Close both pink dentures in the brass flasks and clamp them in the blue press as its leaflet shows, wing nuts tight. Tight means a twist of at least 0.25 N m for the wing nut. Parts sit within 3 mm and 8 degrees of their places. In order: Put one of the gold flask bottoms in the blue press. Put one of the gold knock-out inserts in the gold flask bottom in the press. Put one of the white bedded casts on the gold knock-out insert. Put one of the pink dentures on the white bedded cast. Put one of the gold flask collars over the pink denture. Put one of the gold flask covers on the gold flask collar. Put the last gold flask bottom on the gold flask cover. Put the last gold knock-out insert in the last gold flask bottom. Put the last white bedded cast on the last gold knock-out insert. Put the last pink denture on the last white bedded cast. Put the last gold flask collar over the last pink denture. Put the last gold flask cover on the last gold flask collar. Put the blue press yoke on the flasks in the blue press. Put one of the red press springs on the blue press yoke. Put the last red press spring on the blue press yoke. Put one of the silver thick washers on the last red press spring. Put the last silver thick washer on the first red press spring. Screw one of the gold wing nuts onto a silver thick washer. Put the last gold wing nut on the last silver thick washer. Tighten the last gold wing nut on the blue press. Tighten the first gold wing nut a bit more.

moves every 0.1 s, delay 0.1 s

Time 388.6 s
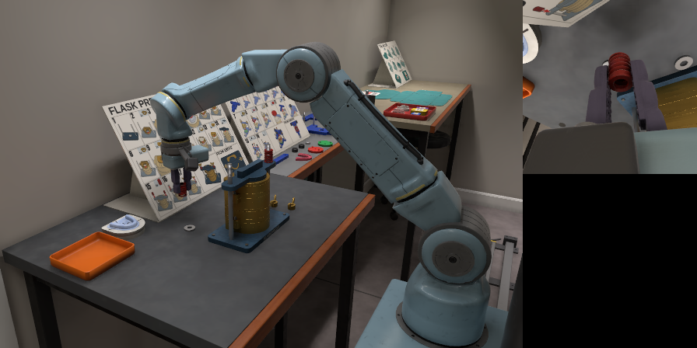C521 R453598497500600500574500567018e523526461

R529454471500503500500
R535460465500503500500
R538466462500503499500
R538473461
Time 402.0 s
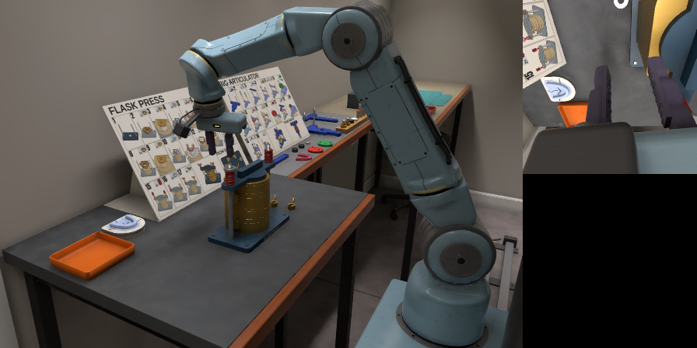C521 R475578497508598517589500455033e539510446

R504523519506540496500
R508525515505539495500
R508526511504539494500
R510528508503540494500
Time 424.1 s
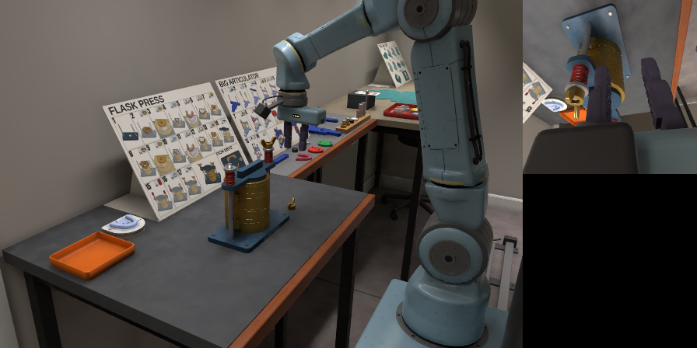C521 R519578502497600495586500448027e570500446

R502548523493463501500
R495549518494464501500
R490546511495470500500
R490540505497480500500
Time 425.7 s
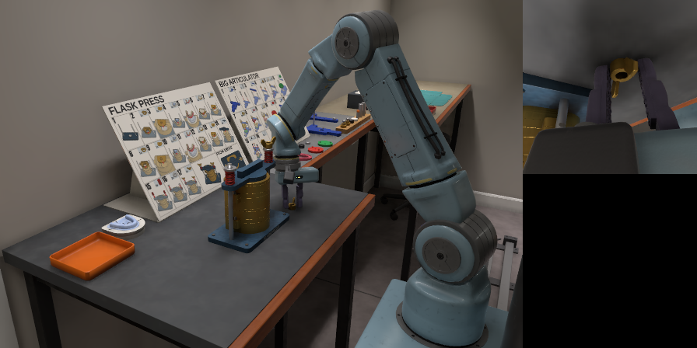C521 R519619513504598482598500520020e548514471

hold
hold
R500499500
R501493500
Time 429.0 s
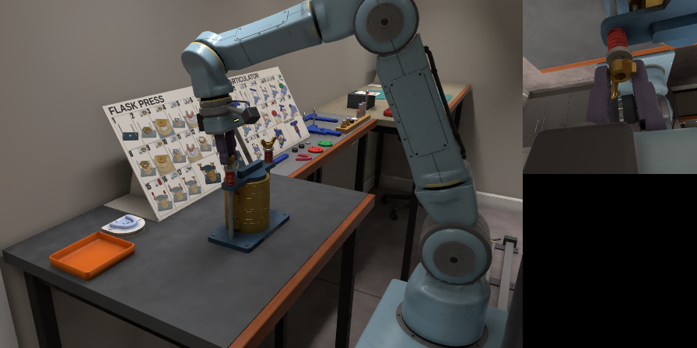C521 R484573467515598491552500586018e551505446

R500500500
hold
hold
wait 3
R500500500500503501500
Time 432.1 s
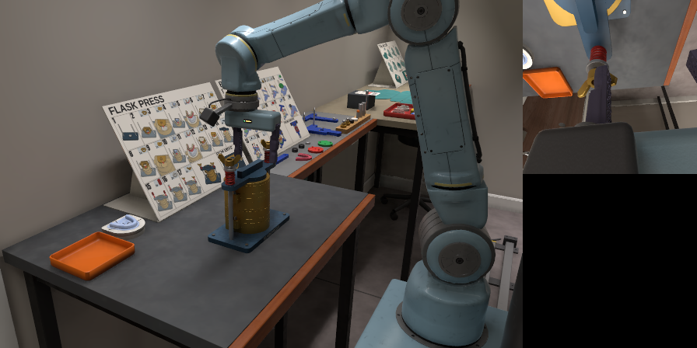C521 R491571469498600497591500458066e563500439

R487500482503494498500
R481500489502494499500
R479501499500494500500
R481501508500494500500
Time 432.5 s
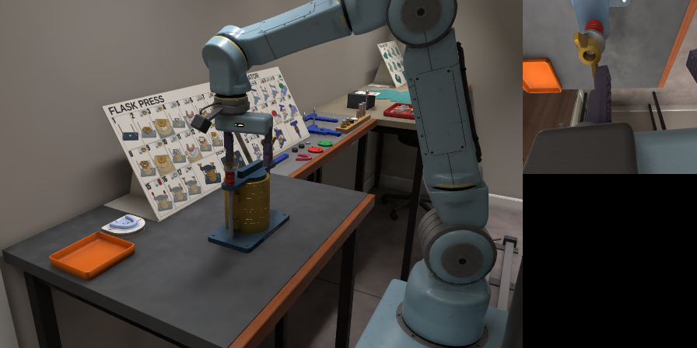C521 R486571463500600500594500467066e561501438

R486501516500494500500
R494501522500494501500
R505500521500494501500
R514500518500494500500
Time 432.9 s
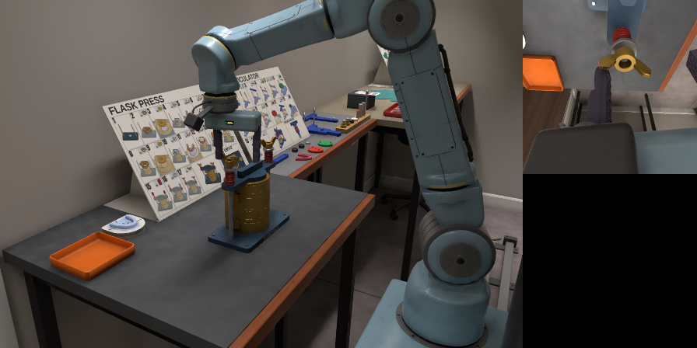C521 R482571470500600500597500476066e555503441

R519500510500494500500
R521500500500494500500
R519500490501494500500
R513500483500494499500
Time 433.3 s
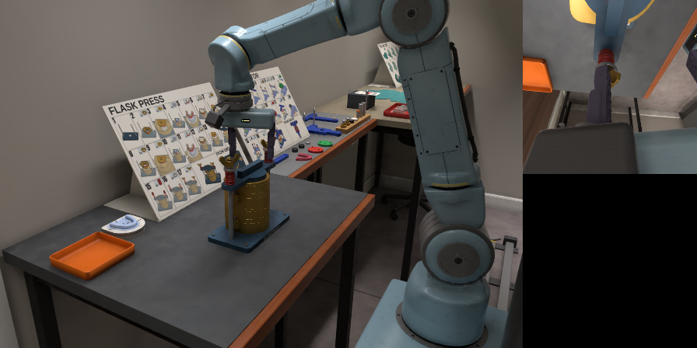C521 R489571473500600500599500485066e560501441

R503500479500494499500
R493500480500494500500
R486500485500494500500
R480501492500494500500
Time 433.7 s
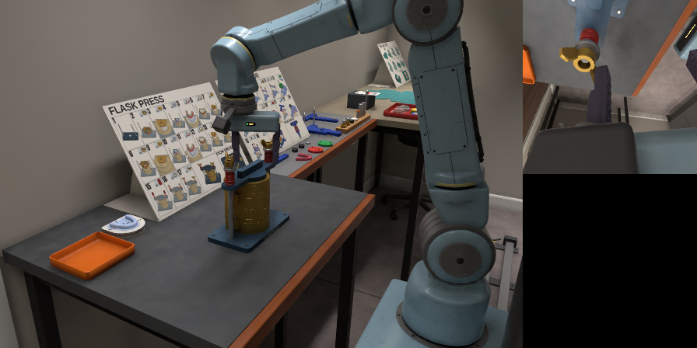C521 R490571465500600500600500493066e564500439

R479501503500494500500
R482501512500494500500
R489500519500494500500
R498500522500494501500
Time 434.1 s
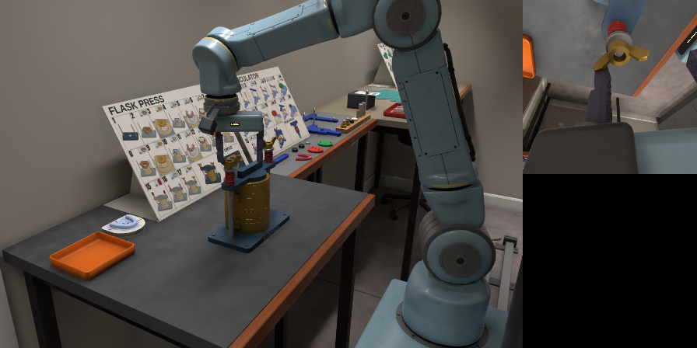C521 R482572467501600500600499503066e557502440

R508500520500494501500
R517500515500494500500
R520500506500494500500
R521500497500494500500
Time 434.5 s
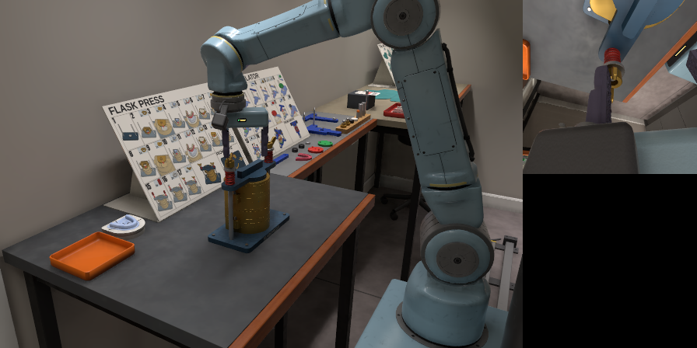C521 R486572473500600500599500512066e557502442

R517500488500494500500
R509500480500494500500
R499500479500494499500
R490500480500494499500
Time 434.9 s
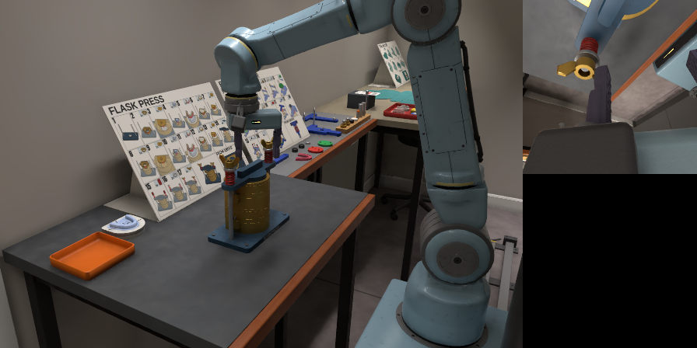C521 R491572468499600500598501521066e564500440

R482501487500494500500
R479501496500494500500
R480500506500494500500
R484500515499494500500
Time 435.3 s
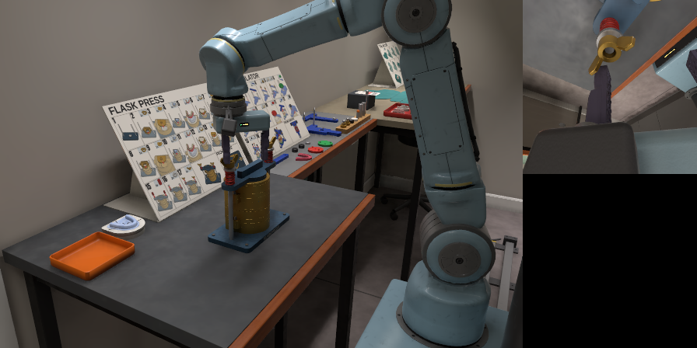C521 R484572465500600500596500530066e560501440

R492501520499494500500
R501501522500494500500
R511500518501494501500
R518500511501494501500
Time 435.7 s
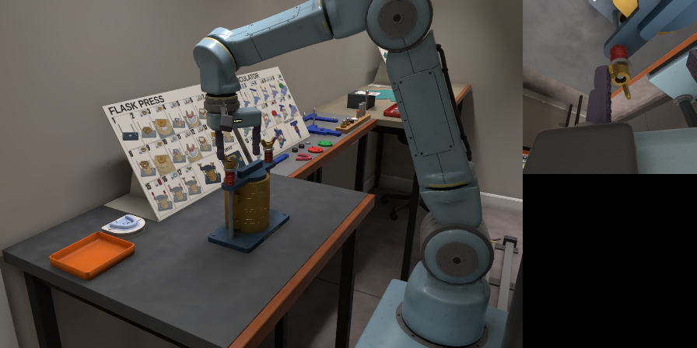C521 R483572472500600500592500538066e555503443

R521500502500494500500
R521500493500495499500
R514499485500495500500
R505499480500494500500
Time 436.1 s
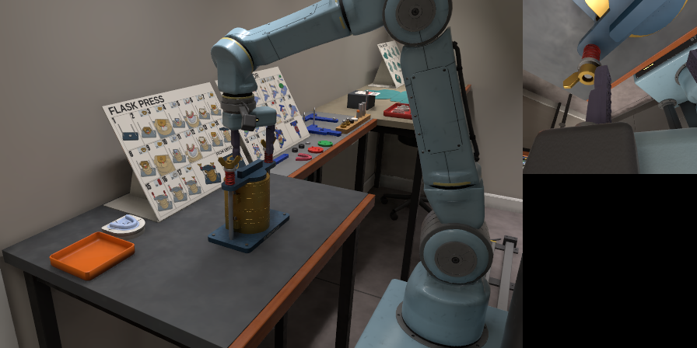C521 R491572472500600500589500546066e562501442

R495500479500493499500
R487501482500494499500
R481501491500494500500
R478501499500494500500
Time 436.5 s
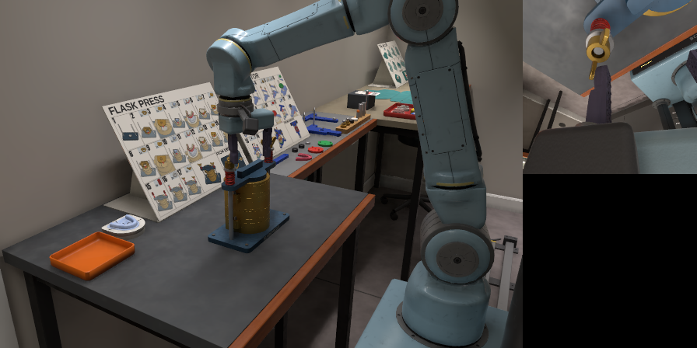C521 R488572465500600500584499554066e563501440

R481501507500494500500
R487500511500495501500
R494500510
R497500505500499500500
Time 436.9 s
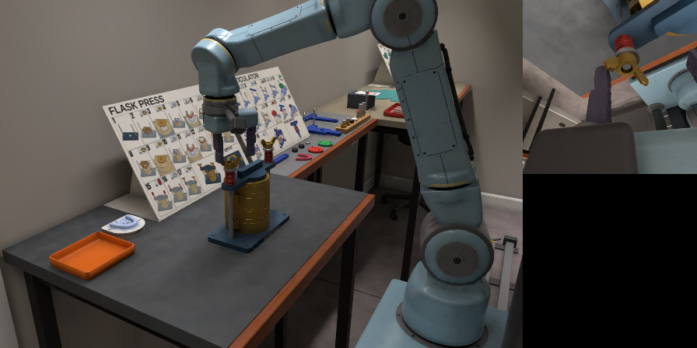C521 R481572468500600500580500560066e556503442

hold
hold
R501500500500501500462
R504502498
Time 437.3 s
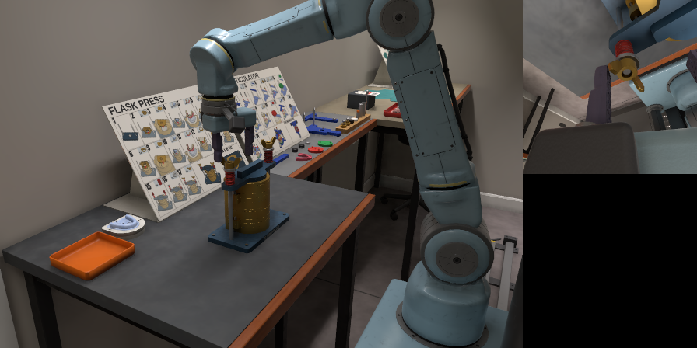C521 R481572468500600500579500561065e555503443

R508504496500501500500
R507506497500498500500
R504509499499494500463
R501507501499495500500
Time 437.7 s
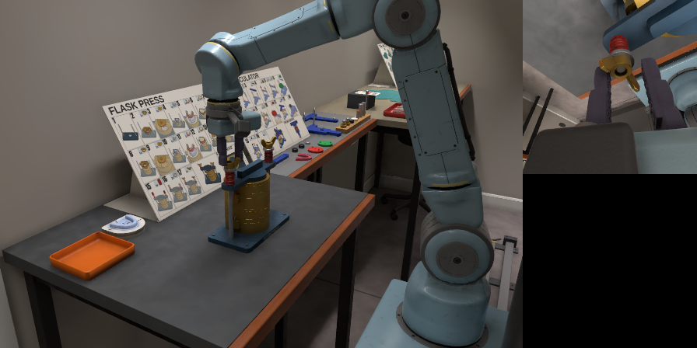C521 R483574467500600500578500562026e557502442

hold
hold
R500502501500503500500
R499502502500519500500
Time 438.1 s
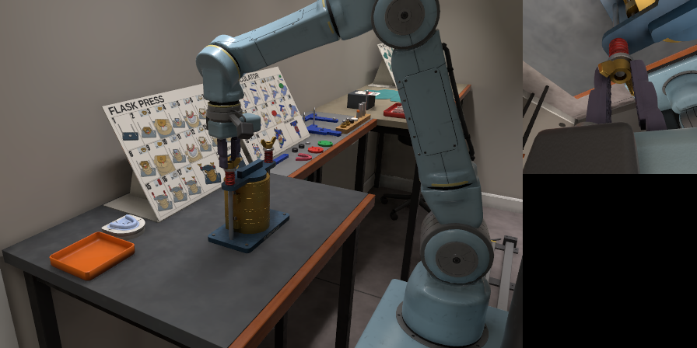C521 R483575467500600499577500564018e557502442

R499502503500535500500
R499502504500543500500
R499502504500545500500
R500502504500546500500
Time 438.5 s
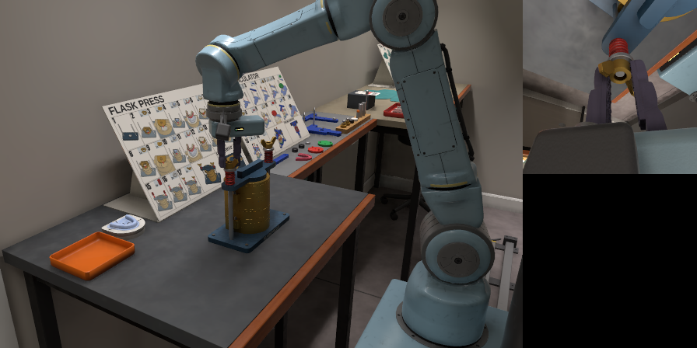C521 R483575468500600499598500519018e556503442

R500502504500546500500
R501502504500545500500
R502502504500545500500
R502502503500546500500
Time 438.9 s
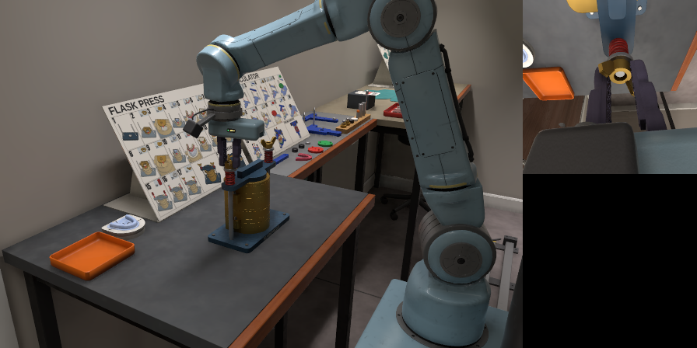C521 R483575470499600500588500453018e556503440

R502502503500546500500
R503502503500546500500
R503502502500543500500
R502502501500531500500
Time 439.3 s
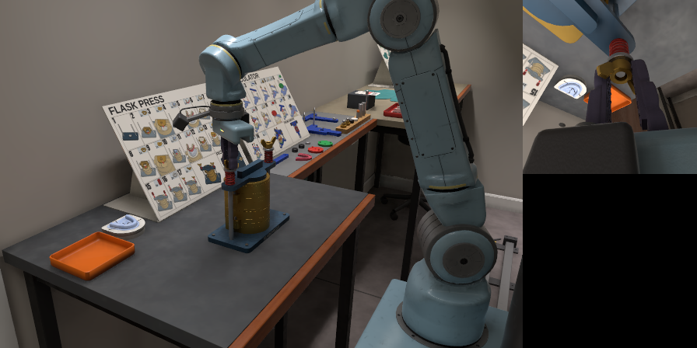C521 R484575471500600500541500409019e555503439

R501502501500518500500
R501502501500512500500
R501502500500511500500
R501502500500511500500
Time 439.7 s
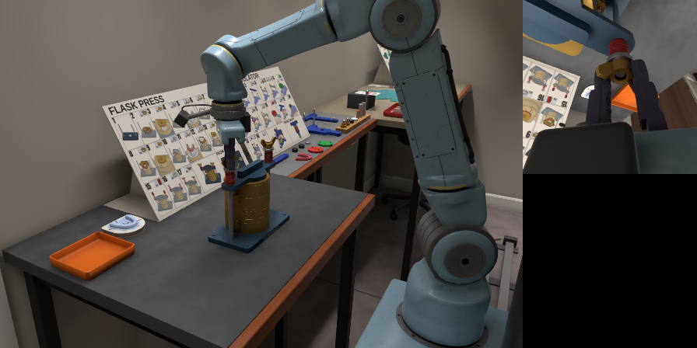C521 R485575471500600500517500401019e556503438

R501502500500510500500
R501502501500507500500
hold
hold
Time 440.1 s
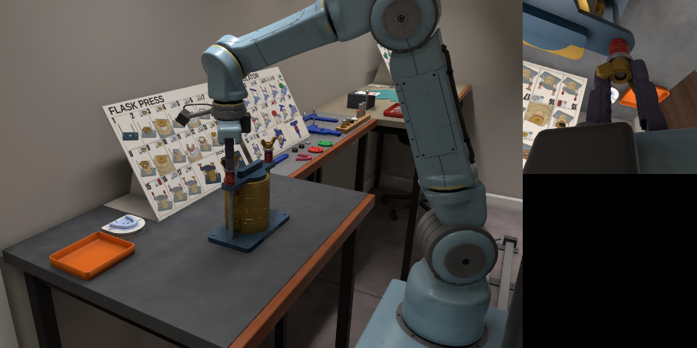C521 R485575471500600500508500400019e556503438

R500502500500496500500
R499502500500490500510
R499501500500491500500
hold
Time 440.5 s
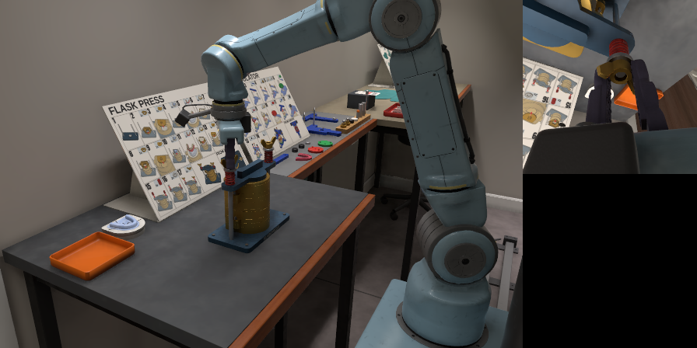C521 R485575471499600500516500401022e556503438

hold
R500500500500499500500
R499500501500494500500
R499498502500490500500
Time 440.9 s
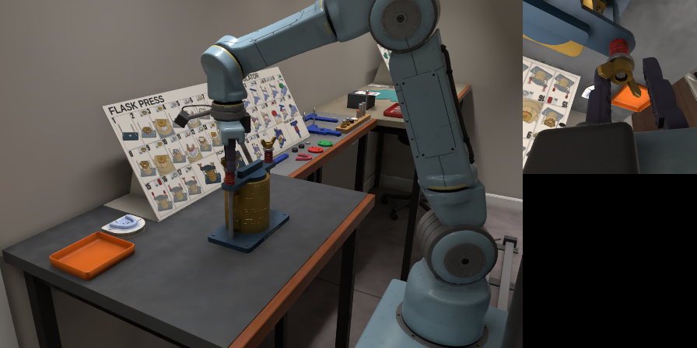C521 R485576471499600500519500402029e556503438

R499492502500492500500
R500484500500496500500
R500477500500493500500
R500474501500485500500
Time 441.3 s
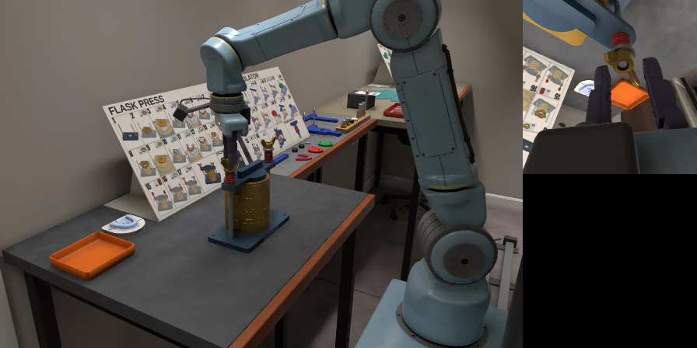C521 R484571472499600500530500404029e556502439

R503476505500473500500
R506480508500462500500
R509486511500457500500
R510493513501457500500
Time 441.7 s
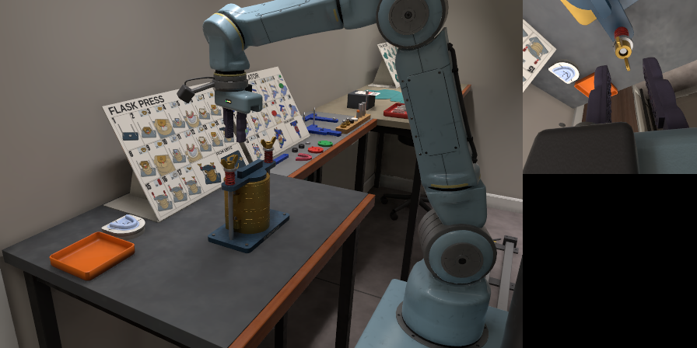C521 R486561474499600499569500427029e559502439

R511496515501456500500
R511497515500456500500
R511499515500457500500
R511500514500457500500
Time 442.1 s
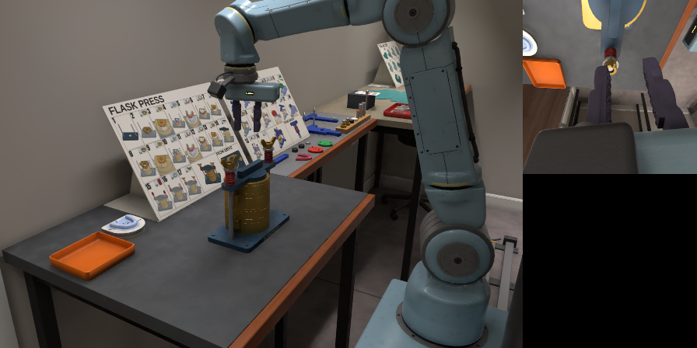C521 R491559480499600499599501484029e562501441

R511500514500456500500
R511501515500456500500
R512501515501455500500
R512502515501454500500
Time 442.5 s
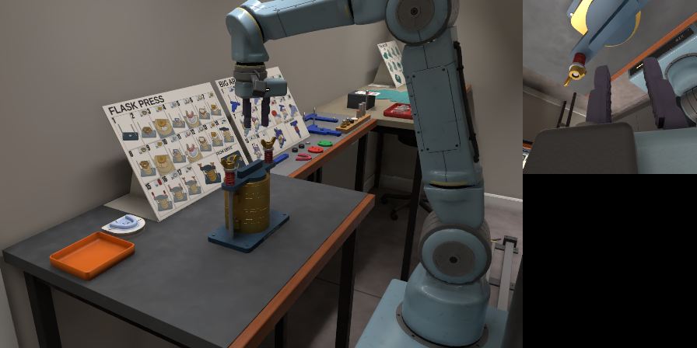C521 R496560487499600499587502548029e564501443

R512503515501454500500
R511504516500454500500
R512505515500455500500
R512508515501456500500
